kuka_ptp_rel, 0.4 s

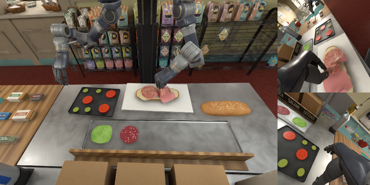R joints 95 52 -61 111 57 -88 1, 400 -434 156, 0 0 -100, 100 -9 0, 96, tips 15 -12 123, 21 106 124, 4 106 125, -13 107 122, -28 104 102. L joints 34 36 -48 103 58 -96 -38, 431 77 99, 0 0 -100, -24 97 0, 0, tips 15 -36 124, 17 -52 125, 7 -45 63, -10 -43 56, -22 -42 51. Torso joints 535. Base. Camera 941 6 617, -67 -7 -74, -5 100 -5

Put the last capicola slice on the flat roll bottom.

L: PTP_REL {A1 6.59, A2 -4.43, A3 -0.18, A4 0.92, A5 -0.57, A6 -2.09, A7 -6.92}
